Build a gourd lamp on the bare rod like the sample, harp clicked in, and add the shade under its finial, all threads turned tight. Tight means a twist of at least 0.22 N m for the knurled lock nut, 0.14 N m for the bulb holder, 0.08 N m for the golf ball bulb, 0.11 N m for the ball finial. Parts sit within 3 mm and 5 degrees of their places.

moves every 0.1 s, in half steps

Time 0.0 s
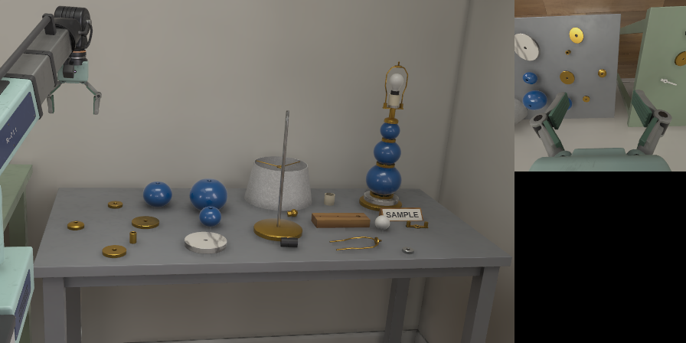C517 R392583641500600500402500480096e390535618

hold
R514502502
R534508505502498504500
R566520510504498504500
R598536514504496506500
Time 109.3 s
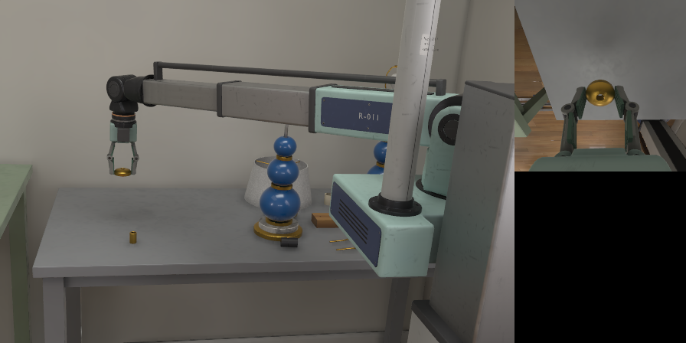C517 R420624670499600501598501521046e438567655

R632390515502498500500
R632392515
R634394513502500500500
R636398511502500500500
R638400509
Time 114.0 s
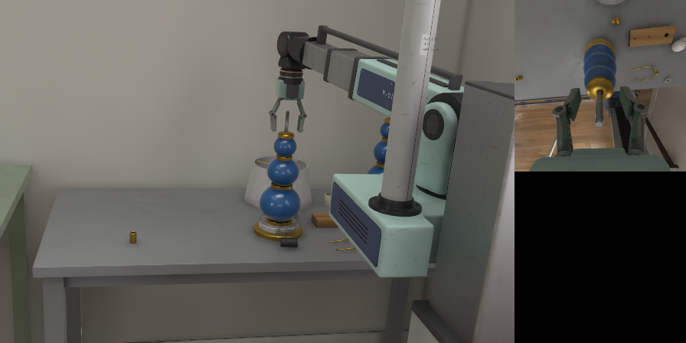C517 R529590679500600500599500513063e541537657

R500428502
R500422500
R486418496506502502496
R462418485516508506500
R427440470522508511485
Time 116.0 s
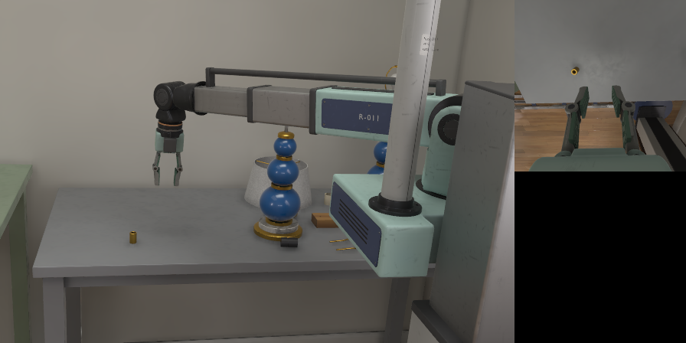C517 R448627648496600505598503519038e473566631

R389630473494498496500
R398630478494498496500
R420618482494500496500
R444598489494500496500
R470568493
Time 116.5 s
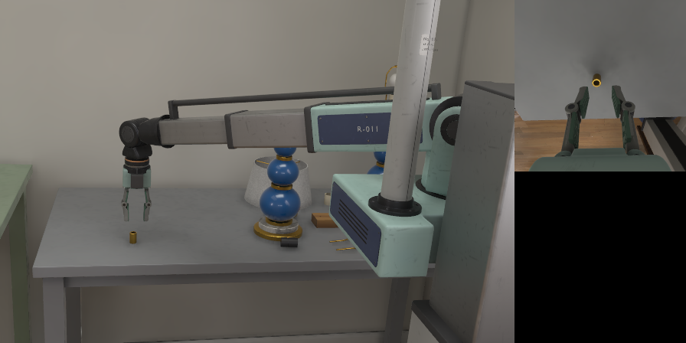C517 R431651644500600501598500520038e453588630

R486538496
hold
hold
hold
hold
R500522500
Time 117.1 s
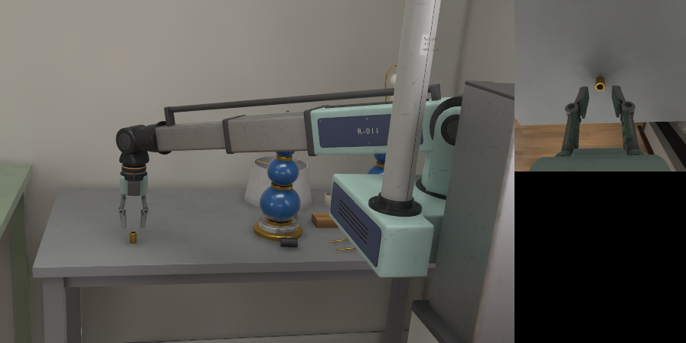C517 R430655643500600500598500520038e450592630

R500542500
R500554500
R500548500
R500532500
hold
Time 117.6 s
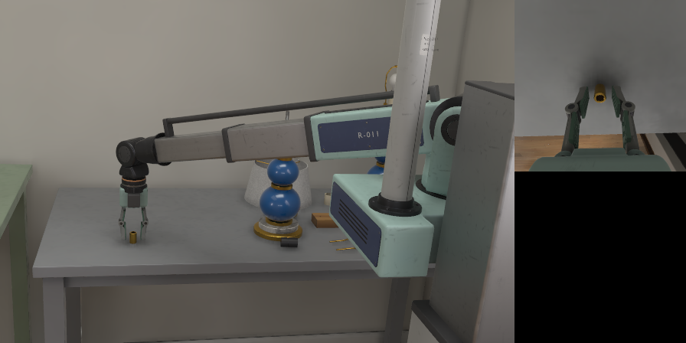C517 R430663643500600500598500520038e450600631

hold
hold
R500500500500500500462
hold
hold
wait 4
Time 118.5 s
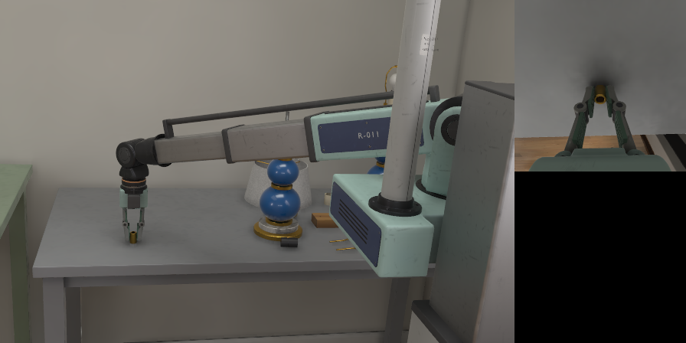C517 R430664643500600500598500520018e450600631

hold
hold
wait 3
R500482500
R500464500
R504440500
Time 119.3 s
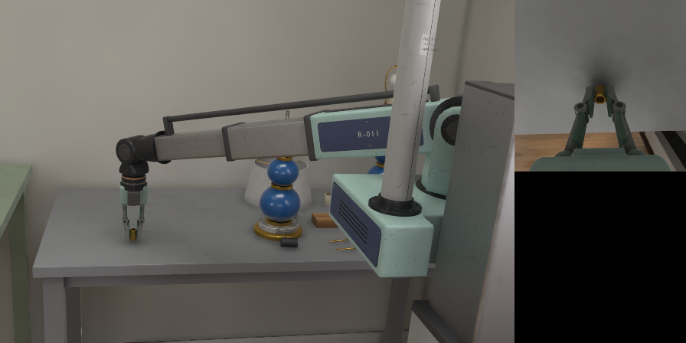C517 R430660643500600500598500520018e450598631

R510422502502498502500
R528400509
R550380515502496502500
R571370524502496502500
R585368530
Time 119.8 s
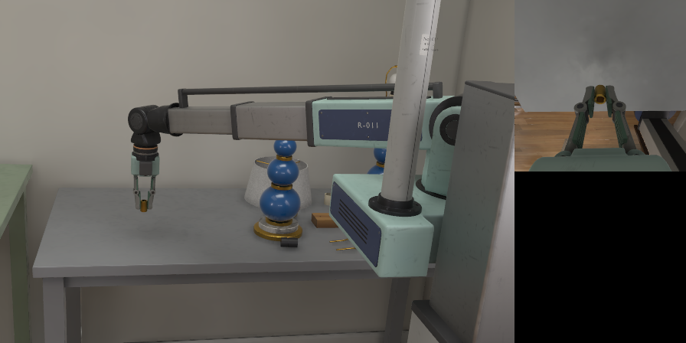C517 R438639646498600501598501522018e458580631

R595370536
R599374538
R605378542
R605380546
R607382550
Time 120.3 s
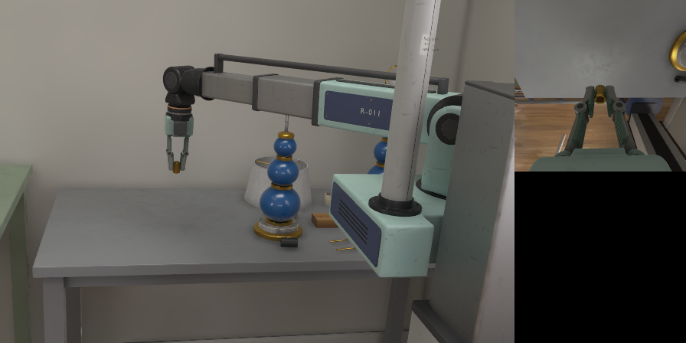C517 R459613655498600501598502522018e477558637

R609386553500502498500
R613388553
R615392553500502496500
R619396555498502496500
R623402555498504496500
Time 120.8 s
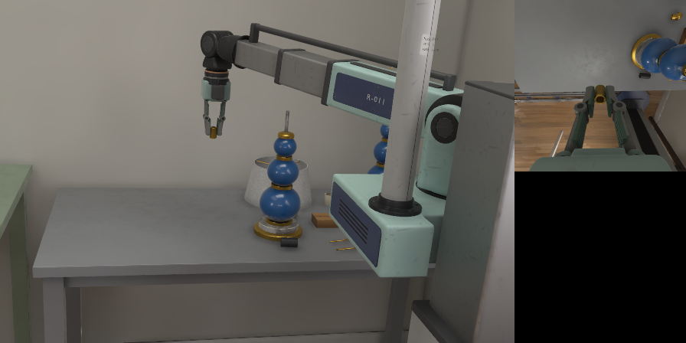C517 R482590666499600501598500521018e497538646

R629408553498506498500
R633414549498508498500
R641424543496508498500
R645432539496510498500
R645446531500514498500
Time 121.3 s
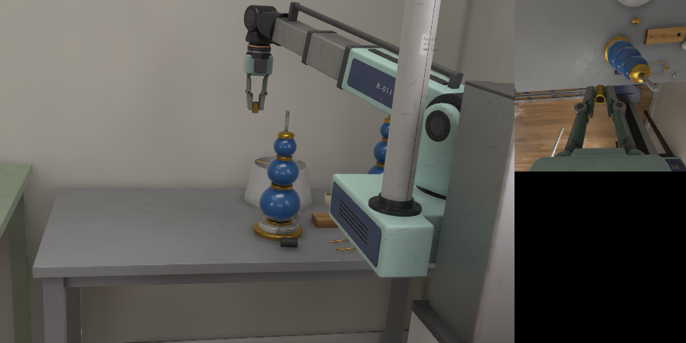C517 R510574676500600499599500515018e520523656

R637460525502518500500
R616476517502518500500
R586490510502514500500
R552498505
hold
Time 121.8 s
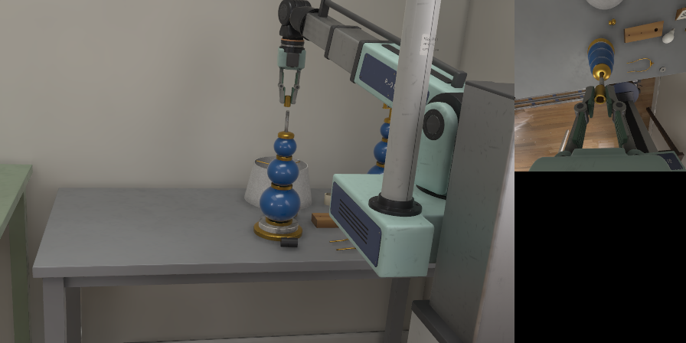C517 R529570679500600500600500505018e540519657

hold
hold
hold
R500508500
R500516500
R500524500
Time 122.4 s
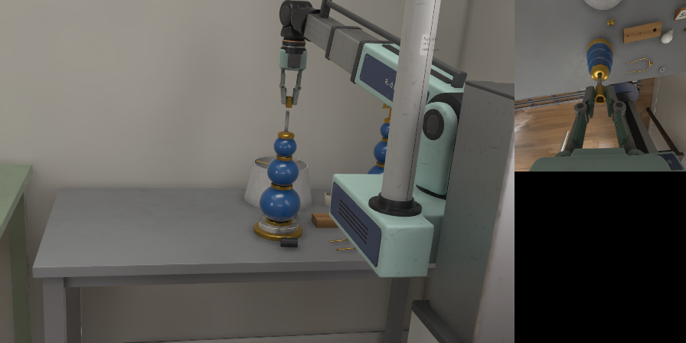C517 R530571679500600500600500505018e541520657

R500528500
R500538500
R500548500
R500562502
R502566500
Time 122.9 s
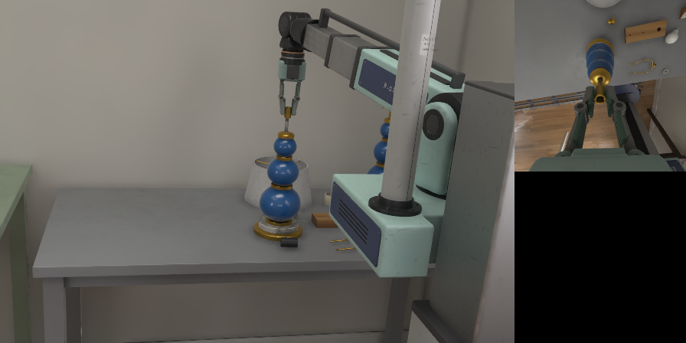C517 R529580679500600500600500505018e541527657

R502558502
R502546500
R502526500
hold
hold
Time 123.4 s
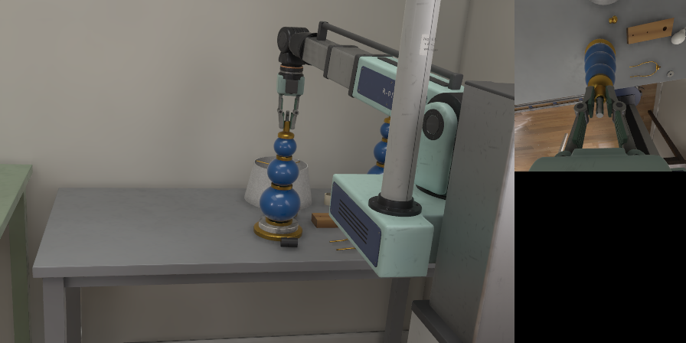C517 R529588679500600500600500505018e541534657

hold
hold
R502500502500500500517
hold
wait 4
R500500500
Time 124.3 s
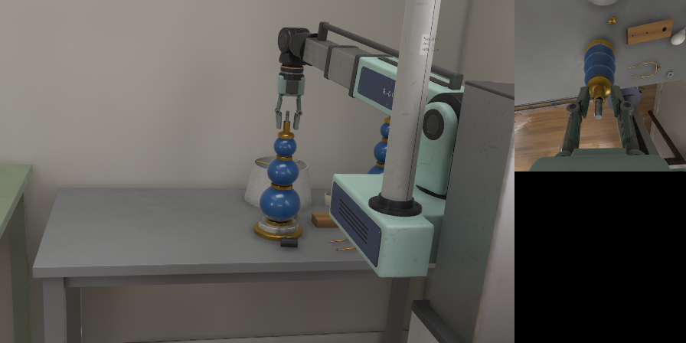C517 R530588679500600500600500505035e541534657

hold
R500490500
R500474500
R500454500
R500438500
R506430502502508500500
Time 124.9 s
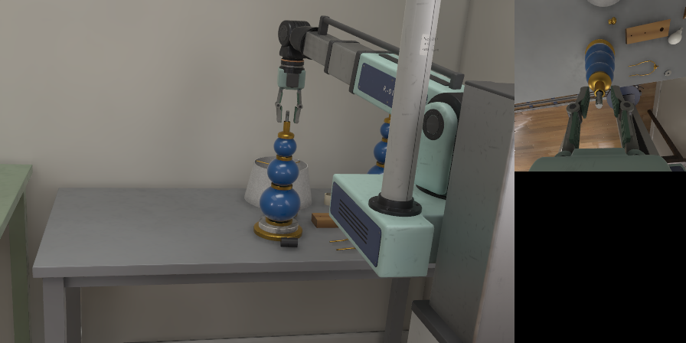C517 R530582679500600500600500505035e541529657

R518428502504518502500
R544436509506542504505
R576454516510568506500
R605476526510590508515
R623500531510604508500
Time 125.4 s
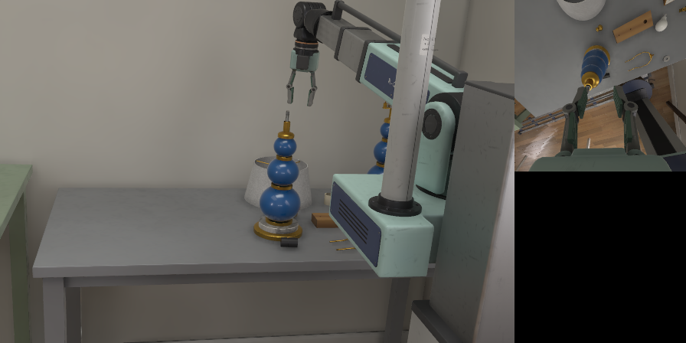C517 R540571682498600505596504473051e551520656

R631522535508612510514
R633540537506614510500
R633558539504616510513
R631574541502616508500
R629588541500614508509
